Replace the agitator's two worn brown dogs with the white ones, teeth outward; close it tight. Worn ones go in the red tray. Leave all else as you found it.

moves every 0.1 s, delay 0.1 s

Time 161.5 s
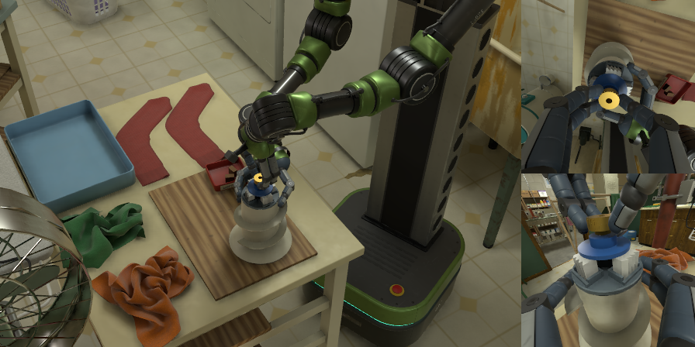C544 R497786530476517404403500525081t500450645i512548645m488549646e545747652 L498768529506600499449504586018t500521644i512485645m488487646e578717557

L501498502503527500500
hold
hold
hold
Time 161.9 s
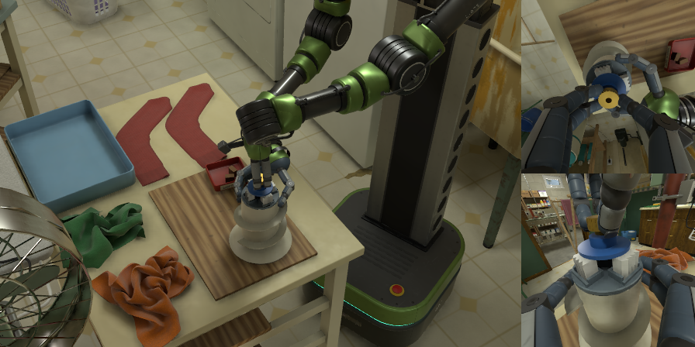C544 R497786530476517404403500525081t500450645i512548645m488549646e545747652 L498768529506600501487500599017t500520644i512485646m488487646e572709554

hold
L501499501499480500500t500494498i500507498m500506498
L501499500498460500500t500498499i500502499m500502499
L501499500497441500500t500501500i500499500m500499500
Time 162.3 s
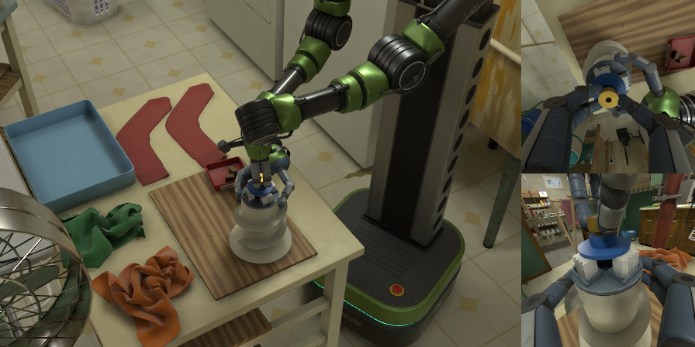C544 R497786530476517404403500525081t500450645i512548645m488549646e545747652 L498768529506600501485500599017t500520644i512484646m488486646e572709554

L501499501496431500500t500502500i500498500m500498500
L500499501496426500500t500502500i500497500m500497500
L499499501496425501500t500501501i500499501m500501500
L499498501496428501500t500496500i500503500m500504499
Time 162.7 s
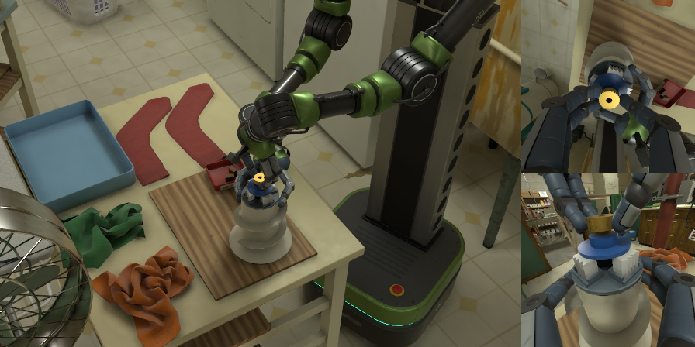C544 R498786530476517404403500525081t500450645i512548645m488549646e545747651 L498768529507600500426505567023t500524644i512483646m488484646e582722560

L499498501497438501500t500492498i500507498m500508498
L499498501499473502500t500489497i500509497m500510497
L500499501501511502500t500492497i500506498m500508497
L500499501502545501500t500495499i500504499m500507498
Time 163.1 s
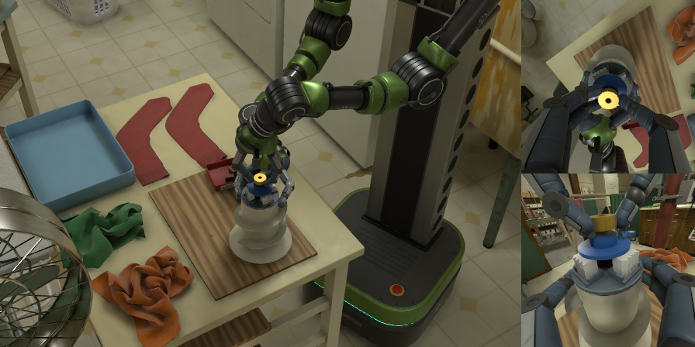C544 R497786530476517404403500525081t500450645i512548645m488549646e545747651 L498768529506600501400506507019t500521644i512484646m488485646e587728566

L500499500503564501500t500494498i500506498m500508497
L500499500504572501500
L500499501505575501500t500492497i500507498m500508497
L501498501505573501500t500491497m500509497
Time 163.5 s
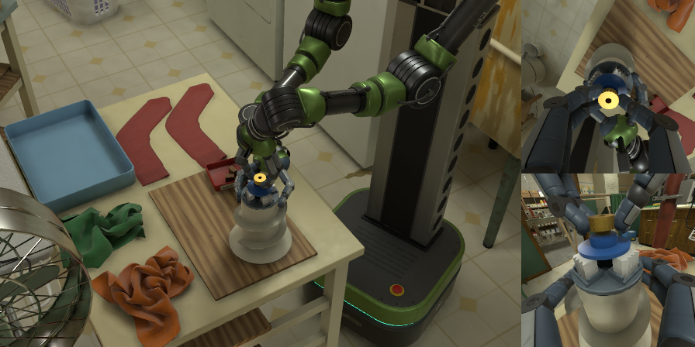C544 R497786530476517404403500525081t500450645i512548645m488549646e545747651 L498768529507600500419505559018t500521644i512485646m488486646e583723561

L501498501505563501500t500494498i500505499m500507498
L501498501504528501500t500498499i500501499m500502499
L501498501501489500500t500501500i500499500m500499500
L501499501498455500500t500502500i500498500m500498500
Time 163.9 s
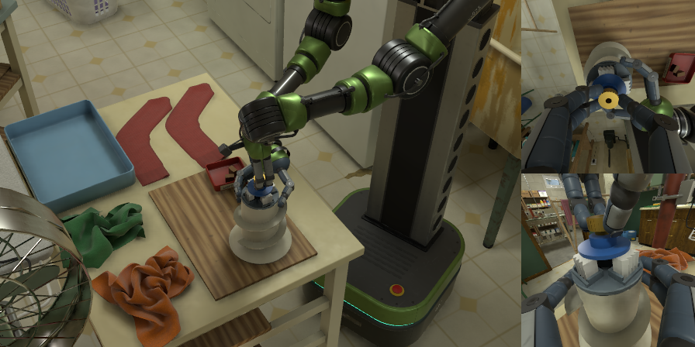C544 R497786530476517404403500525081t500450645i512548645m488549646e545747651 L497768529506600500473502596018t500521644i512485646m488486646e574712555

L501499501497437500500t500503500i500497500m500498500
L502499501496428500500
L501499501497425500500t500502501i500502501
L501499501497428501500t500503501
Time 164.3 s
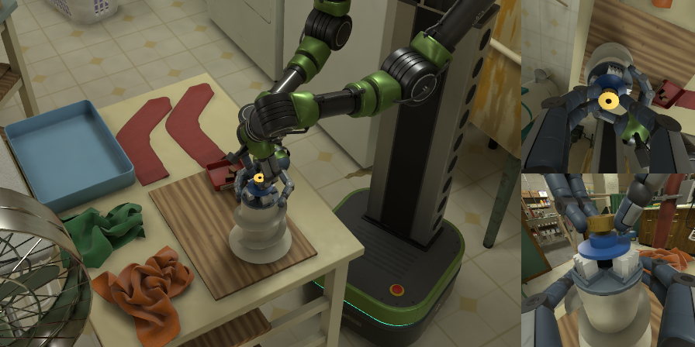C544 R497786530476517404403500525081t500450645i512549645m488549646e545747651 L497768529507600500426505567024t500524644i512482646m488483647e582721559

L500499501497438501500
L500499502498473501500t500498500i500501500m500502500
L500499501500512501500t500492498i500504498m500506498
L501499501502545501500t500487497i500507497m500510497
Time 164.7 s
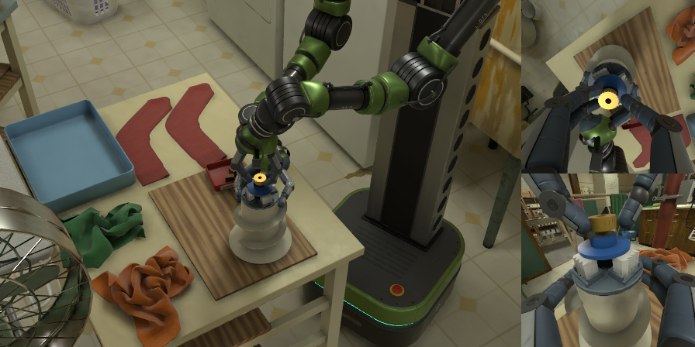C544 R497786530476517404403500525081t500450645i512549645m488549646e545747651 L498768529506600501400506508024t500525645i512484647m488483647e587728565

L500499501504564501500t500489497i500508497m500510497
L500499500505572501500t500489497i500509497m500510497
L500499501505575501500
L501499501505572502500
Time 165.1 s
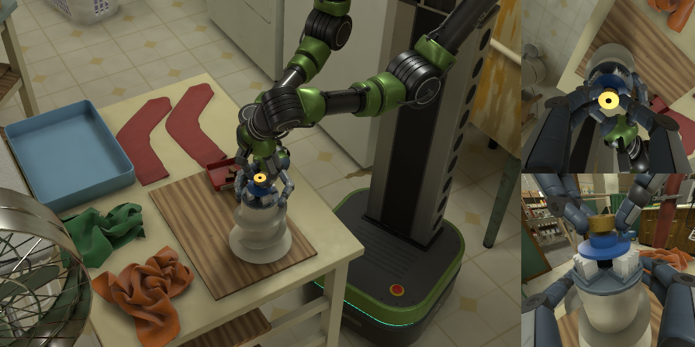C544 R497786530476517404403500525081t500450645i512548645m488549646e545747651 L498768529507600500419506559019t500521644i512486646m488485646e583723561

L501499501505562502500t500492498i500506498m500507498
L501499501503527501500t500497499i500502499m500502499
L501499501501489500500t500501500i500499500m500499500
L501499501498455500500t500502500i500498500m500498500
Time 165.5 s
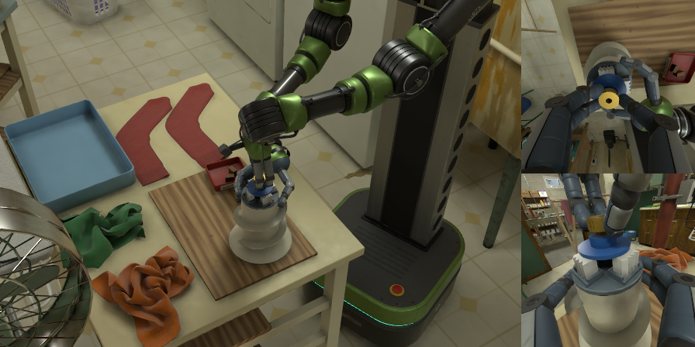C544 R497786530476517404403500525081t500450645i512548645m488549646e545747652 L497768529506600500473501596019t500522645i512486646m488485646e574712555

L502499501497437500500t500503500i500497500m500498500
L501499501496428500500t500502500
L501499501496425500500t500497501i500502501m500503500
L500499501496428501500t500495501i500499501m500500501
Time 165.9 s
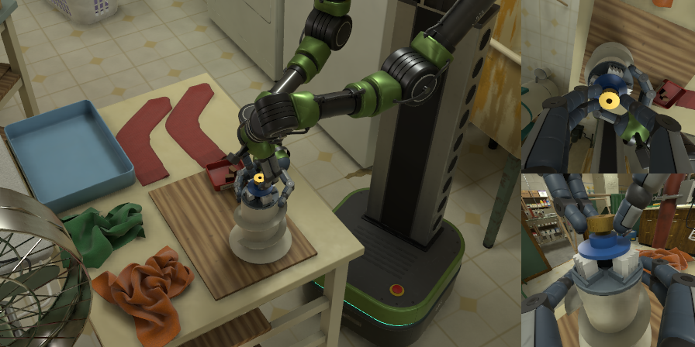C544 R497786530476517404403500525081t500450645i512549645m488549646e545747651 L498768529507600500420506560025t500525645i512483646m488482646e584724561

L500498501497438502500t500496499i500503499m500503499
L500498501499473502500t500493497i500506498m500507498
L500499501501512501500t500490496i500508497m500509496
L500499501502545501500
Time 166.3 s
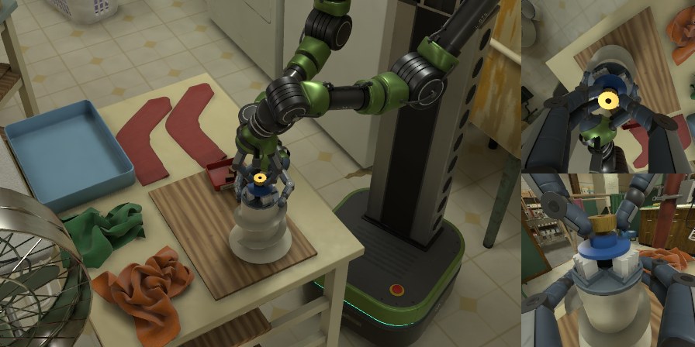C544 R497786530476517404403500525081t500450645i512548645m488549646e545747651 L498768529506600501400506507019t500521645i512485646m488484646e587728566

L500499501503563501500t500494498i500505498m500506498
L501499500504572501500
L501499501505575501500i500505499
L501499501506573501500t500493498
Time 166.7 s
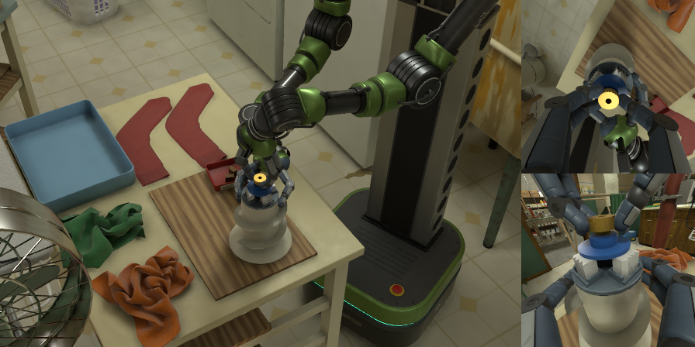C544 R497786530476517404403500525081t500450645i512548645m488549646e545747651 L498769529507600500419506559018t500521644i512486645m488485646e583723561

L501498501505562501500t500495499i500504499m500504499
L501498501503527501500t500498500i500501500m500501500
L501499501500488501500t500501500i500499500m500499500
L501499501498455500500t500502500i500498500m500498500
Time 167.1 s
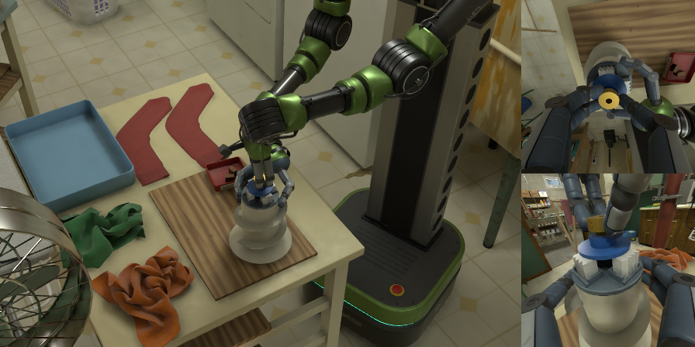C544 R497786530476517404403500525081t500450645i512548645m488549646e545747652 L497768529506600500472501596019t500521645i512485646m488485646e575713555

L502499501497437500500t500503500i500497500m500497500
L501499501497428500500
L501499501496425501500i500499501m500503501
L500499501496428501500t500496499i500503499m500504499
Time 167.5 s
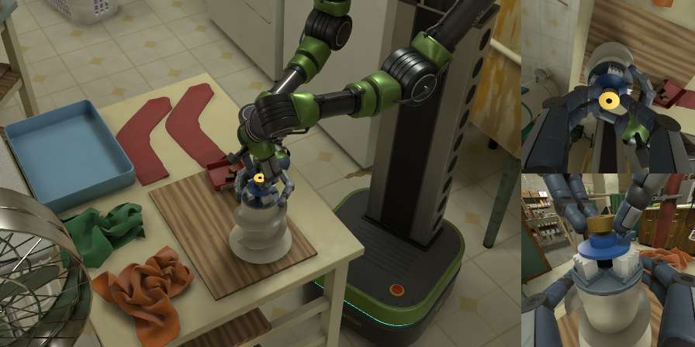C544 R497786530476517404403500525081t500450645i512548645m488549646e545747652 L498769529507600500426505567024t500524645i512483646m488482646e582722559

L500498501497438501500t500491498i500507498m500507498
L499498501499473501500t500498501i500503500m500502500
L500499501501512501500t500498500i500501500m500504499
L500499500502545501500t500493497i500505498m500508497
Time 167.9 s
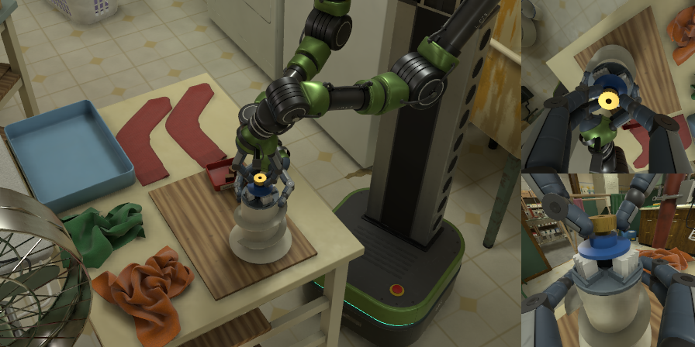C544 R497786530476517404403500525081t500450645i512548645m488549646e545747651 L498768529506600501400506507020t500522645i512485646m488485646e587728566

L501500500503563501500t500489496i500509497m500511496
L500499500504572502500i500509497m500509497
L500499500505575502500t500490497i500509497m500509497
L500498501506573502500
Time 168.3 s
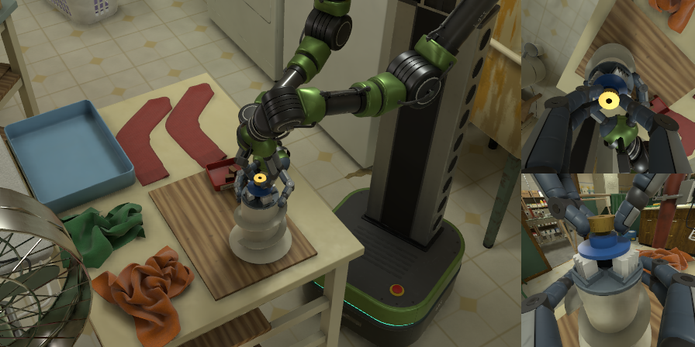C544 R497786530476517404403500525081t500450645i512548645m488549646e545747651 L498769529507600499425505566017t500521644i512486646m488487646e581721559

L501498501506563501500t500492498i500506498m500507498
L501498502504529501500t500497499i500502499m500502499
L501498501501490500500t500501500i500499500m500499500
L501499501498456500500t500502500i500498500m500498500
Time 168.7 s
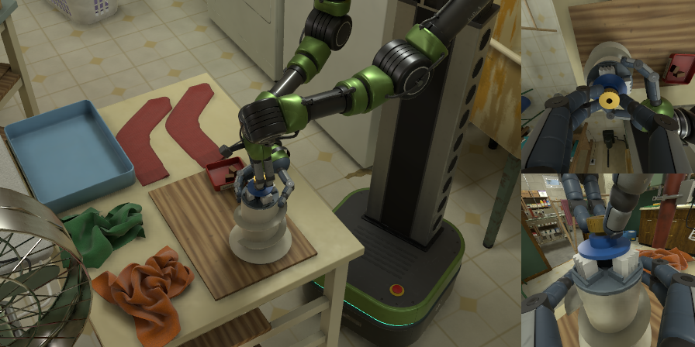C544 R497786530476517404403500525081t500450645i512548645m488549646e545747652 L498769529506600501472501596018t500522645i512485646m488486646e575713555

L502499501497437500500t500503500i500497500m500497500
L502499501496428500500
L501499502496426500500t500501501i500502501
L500499502497428501500t500497500i500502500m500503499
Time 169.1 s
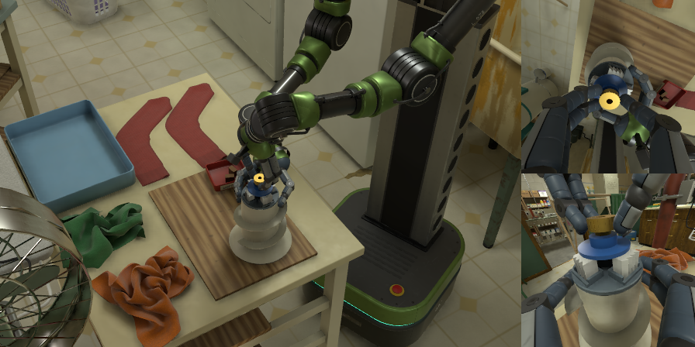C544 R497786530476517404403500525081t500450645i512548645m488549646e545747651 L498769529507600500426505567024t500525645i512483646m488483646e582722559

L500499502497438501500t500491498i500506498m500507498
L500499501499473501500t500494500i500502500m500502500
L500499501501512501500t500498500m500501500
L501499501502545501500t500494498i500505499m500506498
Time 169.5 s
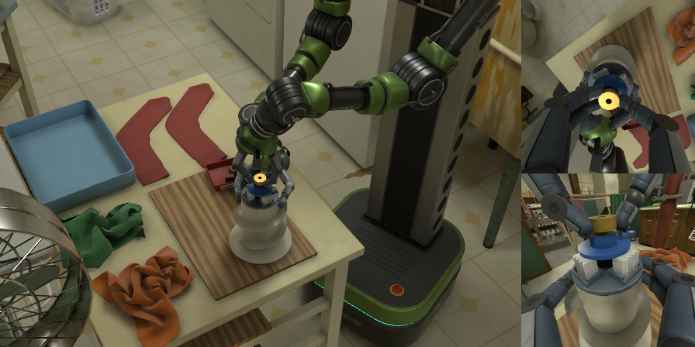C544 R497786530476517404403500525081t500450645i512548645m488549646e545747651 L498769529506600501400506507020t500522645i512485646m488484646e587728566

L501500500503564501500m500507497
L501500500504572501500i500506498
L501499501505575501500t500491497i500507498m500507498
L501499501506572501500t500489497i500507498m500508498
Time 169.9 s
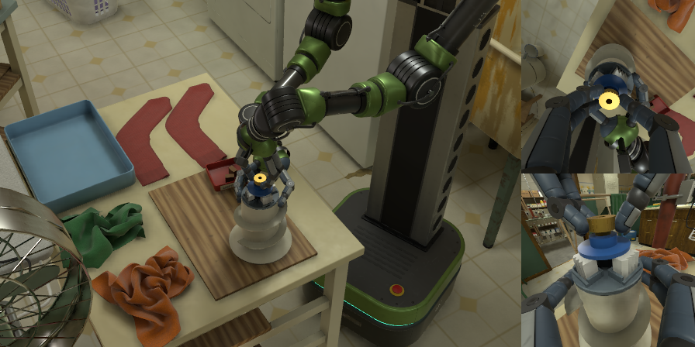C544 R497786530476517404403500525081t500450645i512548645m488549646e545747651 L498769529507600500419506559019t500522645i512486646m488485646e583723561

L501499501506565501500
L501498502505546501500i500507498
L502498502503526501500t500492497i500505498m500506498
hold
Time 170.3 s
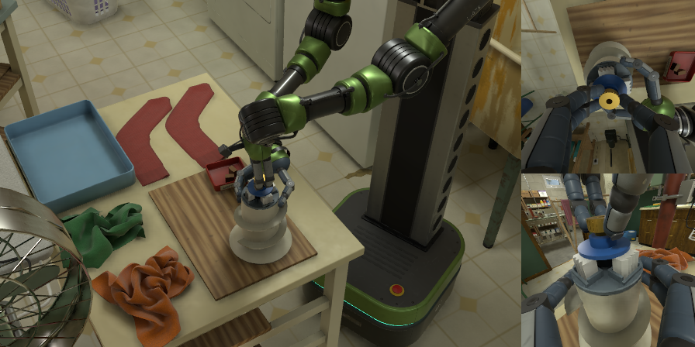C544 R498786530476517404403500525081t500450645i512548645m488549646e545747652 L497769529506600500478501597019t500522645i512486646m488486646e573711555

Lt500491497i500507498m500507498
Lt500489497i500509497m500508497
L501499501500500500500i500510497m500510497
Lt500489496
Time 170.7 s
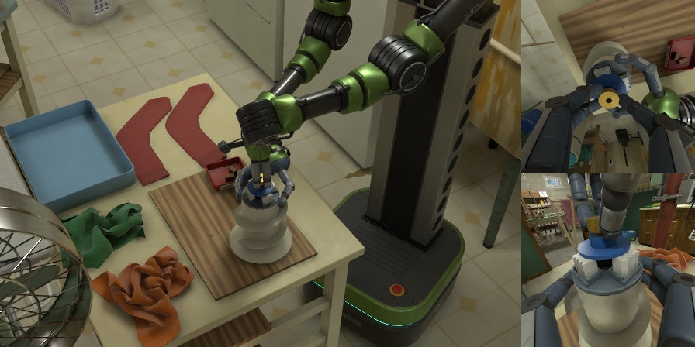C544 R498786530476517404403500525081t500450645i512548645m488549646e545747652 L498768529505600501488500599019t500521645i512485646m488485646e572709554

Lm500510496
L501499501500496500500t500492497i500508497m500507497
L501499500499481500500t500497499i500503499m500502499
L501499500498462500500t500501500i500499500m500499500
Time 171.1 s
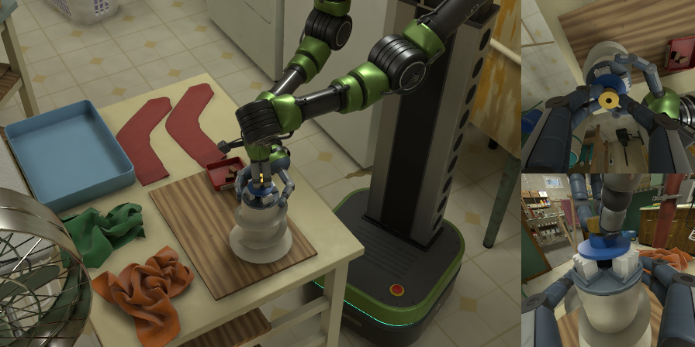C544 R498786530476517404403500525081t500450645i512548645m488549646e545747652 L498768529506600501487500599019t500521645i512486646m488485646e572709554

L501499500497443500500t500502500i500497500m500498500
L501499500496432500500t500503500i500496500m500497500
L500499501496426500500t500503500
L499499501496425500500t500497500i500503500m500503500
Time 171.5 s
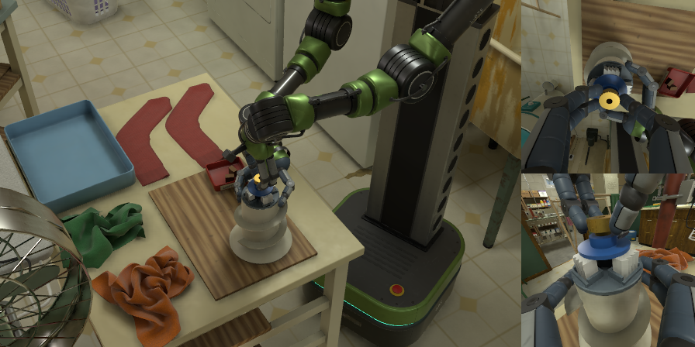C544 R498786530476517404403500525081t500450645i512548645m488549646e545747652 L498769529506600500441503581023t500524645i512483646m488483646e579719558

L499498501496428501500t500495500i500499500m500501500
L499498501497438501500t500497499i500502499m500503499
L499498501499473502500t500494498i500505498m500507498
L499499501501512502500t500490496i500510497m500511496
